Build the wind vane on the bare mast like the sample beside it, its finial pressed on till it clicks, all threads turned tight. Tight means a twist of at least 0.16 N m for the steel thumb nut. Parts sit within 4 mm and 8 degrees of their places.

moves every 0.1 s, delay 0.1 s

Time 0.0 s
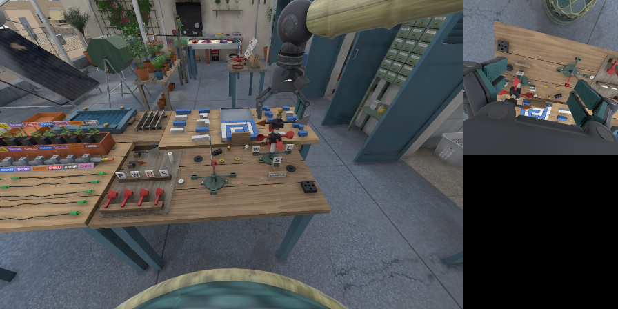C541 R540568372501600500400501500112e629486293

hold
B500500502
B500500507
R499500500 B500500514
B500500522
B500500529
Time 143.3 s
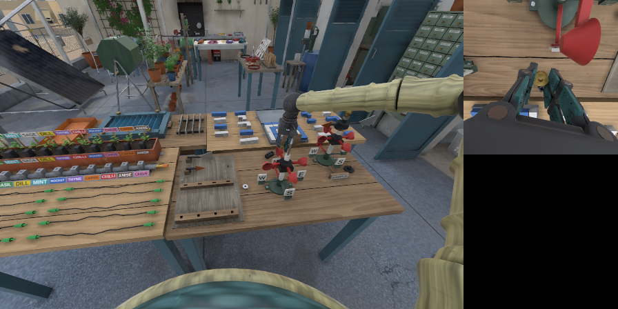C541 R567633418500600500402500521023e636535329

R498441480499530500500e503466477
R497443477499525500500e504468475
R497445473499515500500e507471473
R497448467e511476472
R496458459e514482470
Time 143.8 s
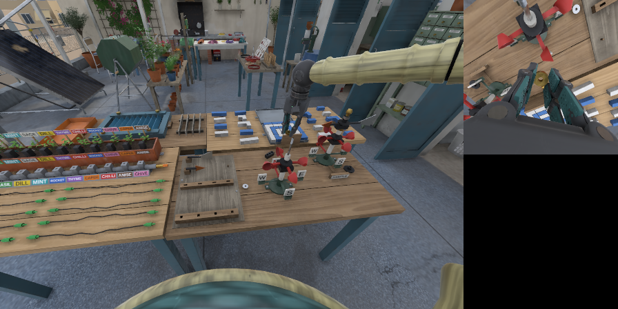C541 R566599404500600501421499561023e641514312

R495469455e515486470
R496481462e513491476
R497491473e509495484
R498498486e505499493
Re501501499
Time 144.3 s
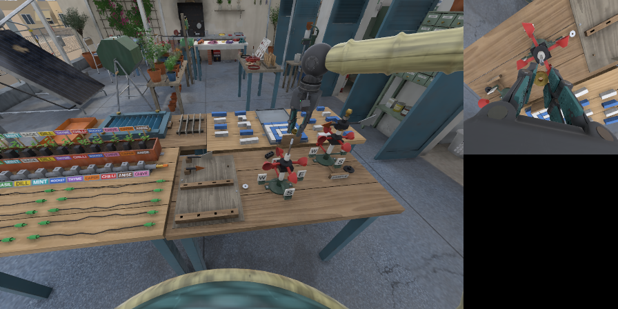C541 R565590387500600501421499561023e647510301

R500500500
hold
R499499499
R495501494
R492502489
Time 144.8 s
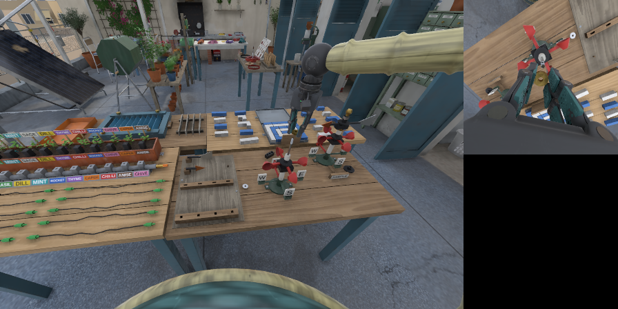C541 R564590386500600500421500561023e647509300

R494502490
R496502494
R498504498
R499505500
R499504500
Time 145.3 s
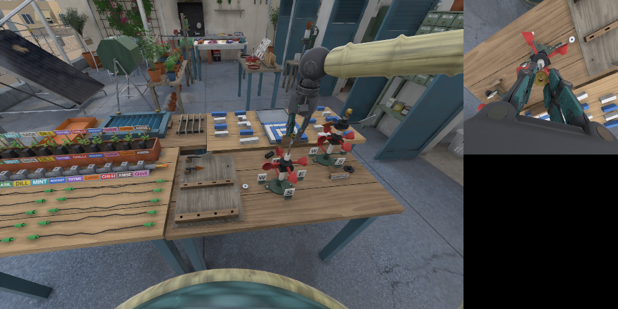C541 R562592383500600500421500561023e647509300

R500503500
R500505500e502504502
R500507500e502505503
R500505500
hold
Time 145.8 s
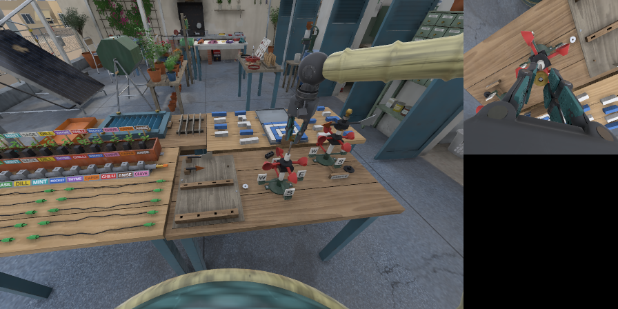C541 R562595383500600500420500561023e648511301

hold
R498507501497500496500
R497514502495500493500
R497514502496500495500
R498510501500500499500
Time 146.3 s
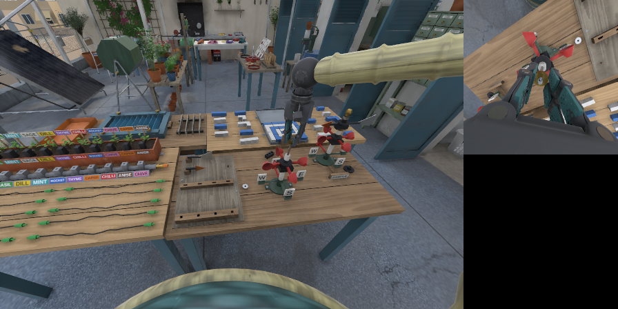C541 R562599383506600495421508560023e644509305

R501506499504500505500
R503503498507500508500e524515484
R502501498505500506500
hold
hold
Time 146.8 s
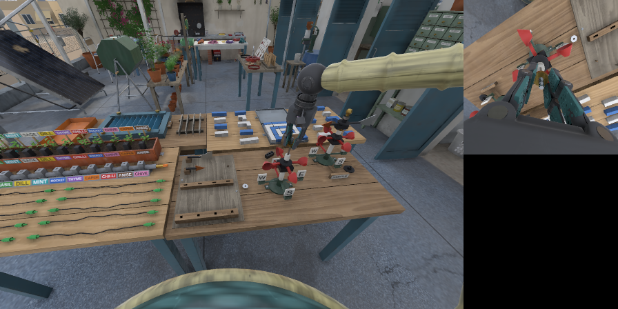C541 R562601383498600501421497561023e649513302

R499510500499500499500
R499521500499500498500
R499526501499500498500e496506511
R499525501e499509510
R500519500
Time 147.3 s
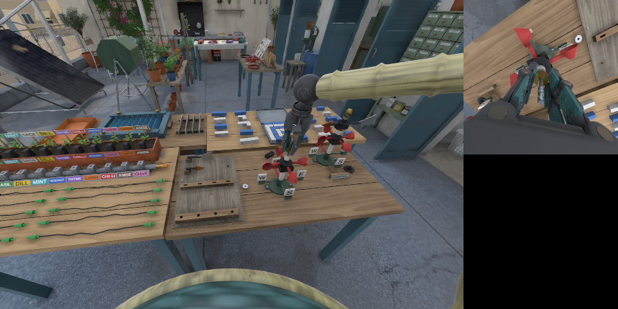C541 R562610383500600500421500561023e648515305

R500512500
hold
hold
R500502500500500500519
hold
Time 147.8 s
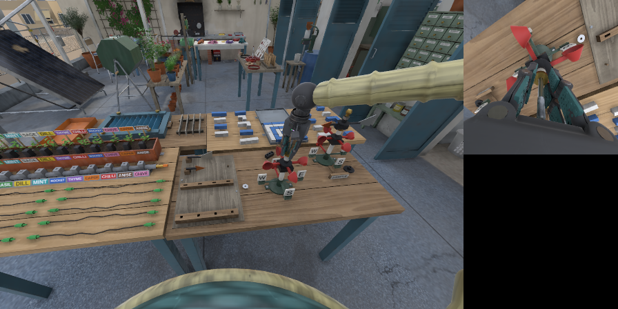C541 R562615383500600500421500561027e647517307

hold
hold
R500498501
R507496509
R514494521
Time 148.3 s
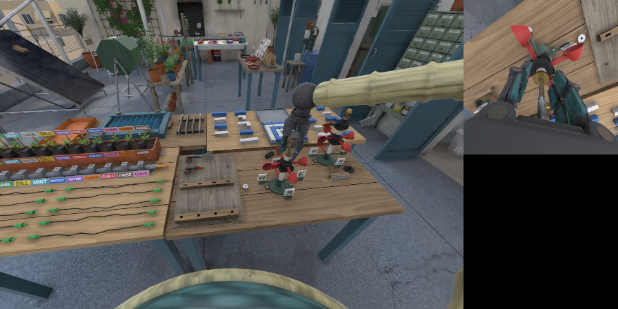C541 R563615383500600500421500561042e648517307

R519493536500502500500e497506508
R518496547500503500500e491509517
R507511552500505500500e481510529
R495527553500506500500e472512538
R487538549501507499500e468517541
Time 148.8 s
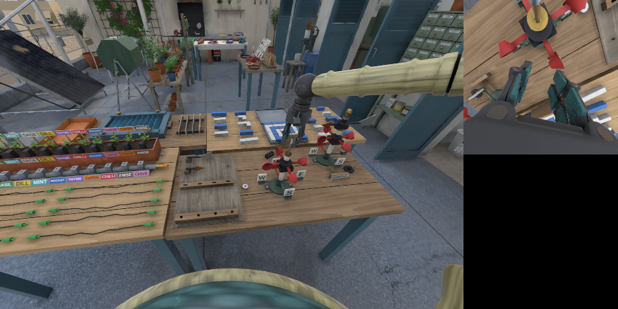C541 R569618409499600499425500566042e640522319

R485544543501508499500e469521539
R486547539501508500500e470525537
R486549537501508500500e470527535
R486549536501508500500e470530533
R486546534501506500500e471530529
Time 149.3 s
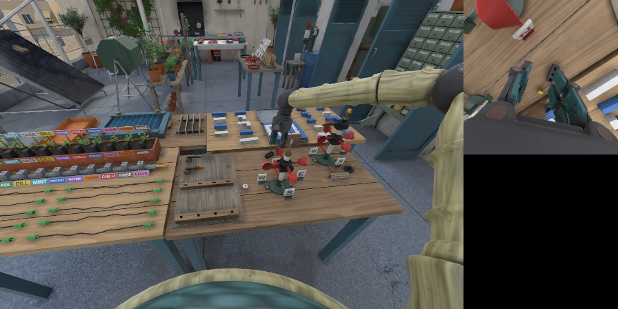C541 R562644431500600498436501577042e622536339

R488535526502504500500e477525522
R492522517502503499500e485517514
R496510508e492508507
R498502502501500500500
hold
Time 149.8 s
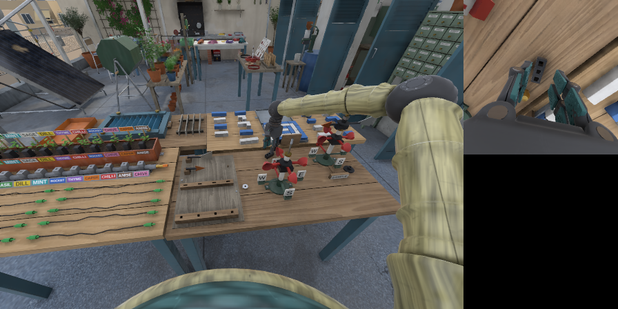C541 R558655440500600500439500579042e615544347

hold
R501508499
R503516498
R503522498
R503523498
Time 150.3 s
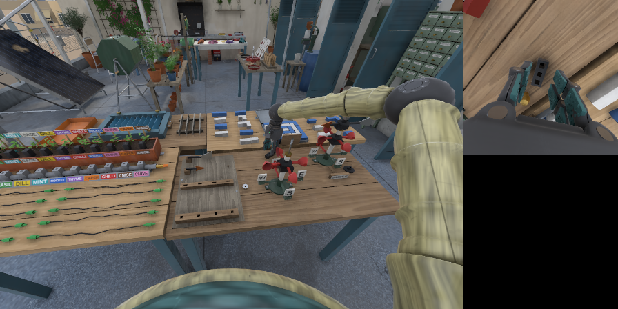C541 R559659439500600500439500579042e615546347

R501518499e501511502
R500512499
R500506500
hold
hold
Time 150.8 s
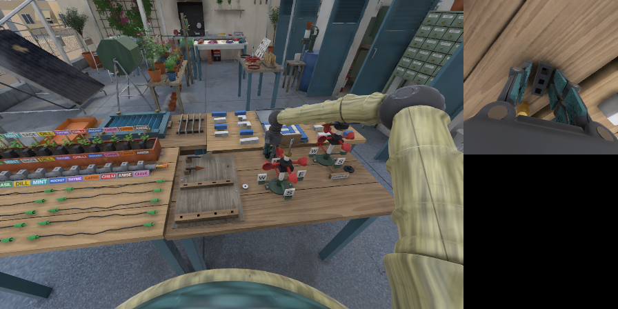C541 R560667439500600500439500579042e615550348

R500499499500500500472
hold
hold
R499500500
hold
hold
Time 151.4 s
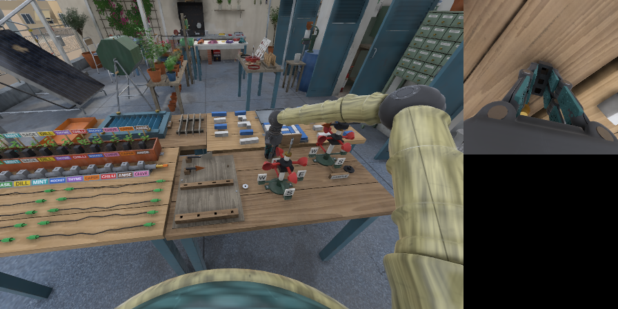C541 R560667439500600500439500579021e615550348

hold
hold
R500489499
R500476498500501500500
R500462492500504500500e509477489
R501453485500506500500e514471483
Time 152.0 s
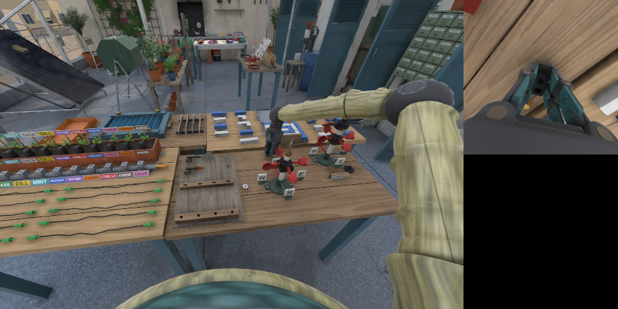C541 R560658437500600500441500581021e617544345

R503447481500508500500e516466479
R504446478499509500500e515465477
R503448476499509500500e514466476
R503448474499510500500e515467474
R503449472499511500500e515468473
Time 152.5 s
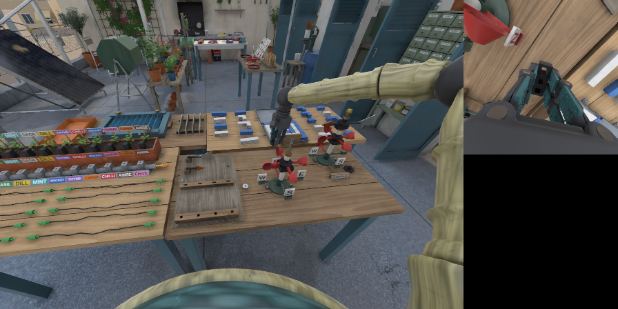C541 R562628425500600501456499590021e626525332

R504450470499511500500e515469471
R505452468499511500500e514471469
R505453466499511500500e515473467
R506455464499510500500e516475466
R506458462499510500500e517477465
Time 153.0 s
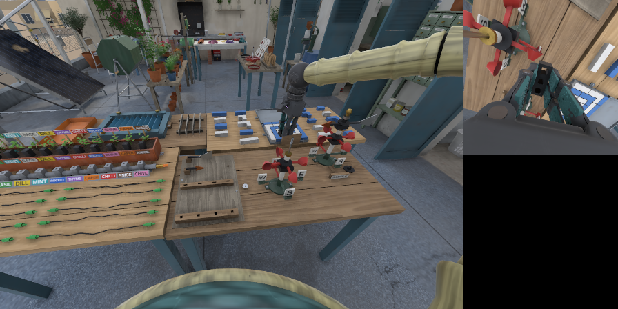C541 R565602408500600501475499597021e635509314

R506464459499509500500e517481465
R506471459499507499500e517486466
R505482466499505499500
R504492477499503500500
R502497489
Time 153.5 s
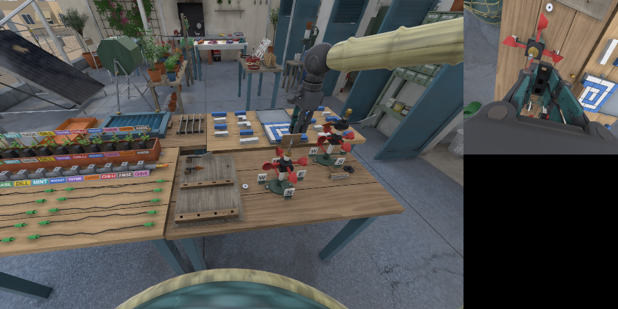C541 R568589389500600501487499599021e643502298

hold
hold
hold
R491500492
R483501486500500501500
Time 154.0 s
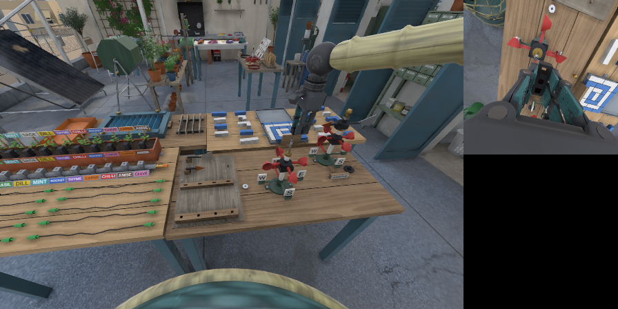C541 R567589386500600500487500599021e643501297

R484500487e499498499
R490501492
R496503497
R499504499
R499504499
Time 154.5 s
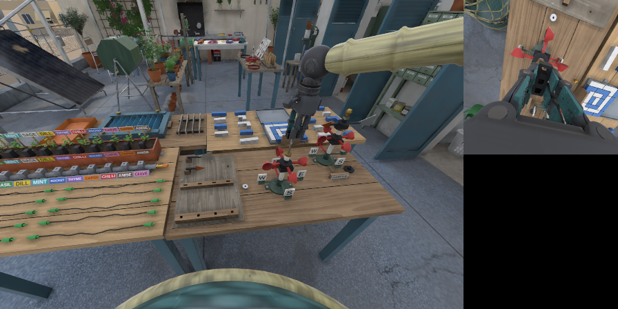C541 R563591383499600500487500599021e642501297

R499505499
R499506500
R500506501
R500504500
hold
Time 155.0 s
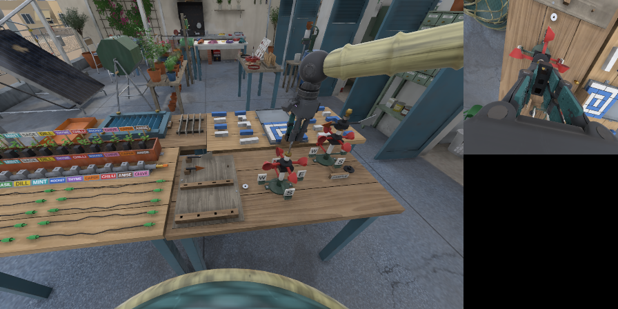C541 R563593383499600500487500599021e642501297

hold
hold
R500507501497500502500
R501514502496500503500e505513509
R501514502497500502500
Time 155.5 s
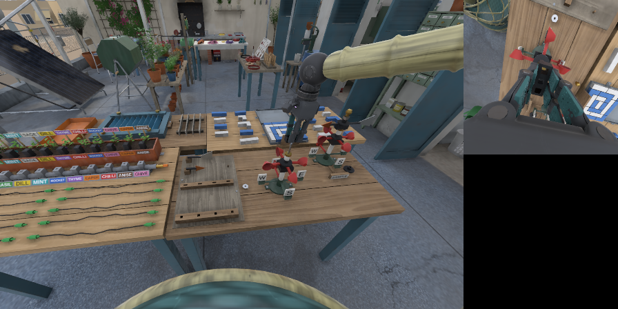C541 R563597383497600497487503599021e644504300

R500510501
R499507499503500498500
R498504498506500496500
hold
R498499498
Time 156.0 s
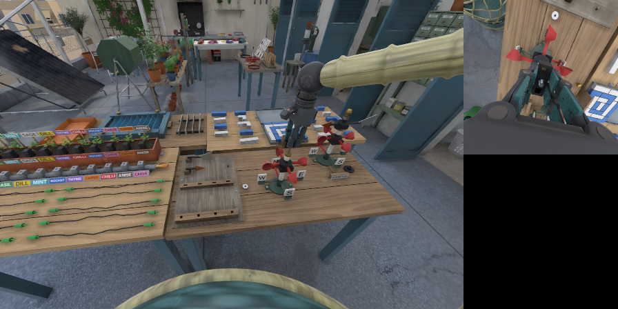C541 R562600383500600501487499599021e642503300

R499500499500500500500
hold
R499501499
R500508500499500500500
R500517500e501508507
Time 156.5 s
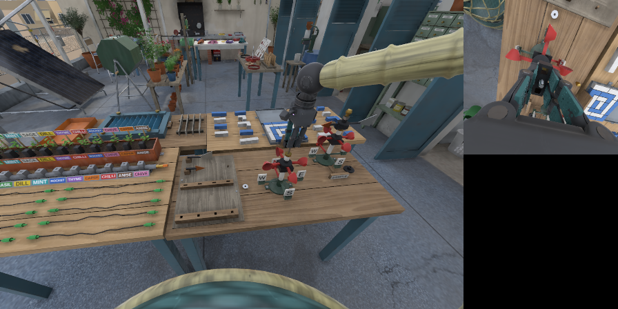C541 R562602383500600501487499599021e642503300

R500522501499500501500
R500522501
R499515500
R499510499
hold
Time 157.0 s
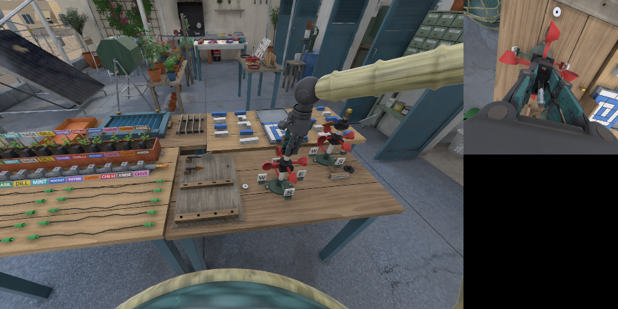C541 R563611383499600500487500599021e642506304

hold
R500501500
hold
R499501500500500500514
hold
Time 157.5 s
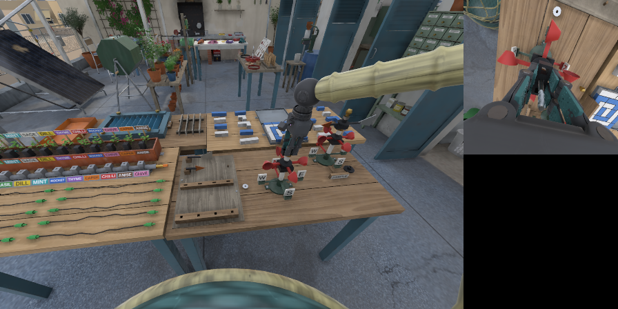C541 R562611383499600500487499599025e642506304

hold
hold
R498499499
R488496498e494498505
R475493497e486493509
